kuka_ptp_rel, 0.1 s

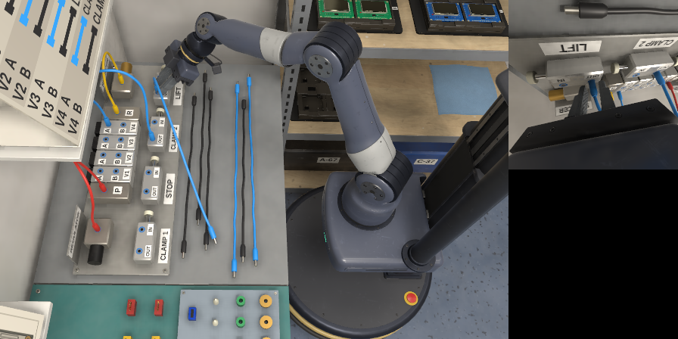R joints 36 40 66 44 54 -75, 633 -254 67, 65 23 -73, -33 94 0, 23. Torso joints 301. Base. Camera 426 545 1073, -4 -48 -88, -100 1 4

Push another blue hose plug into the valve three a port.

PTP_REL {A1 -0.26, A2 -0.79, A3 0.39, A4 -1.71, A5 -0.27, A6 2.13}
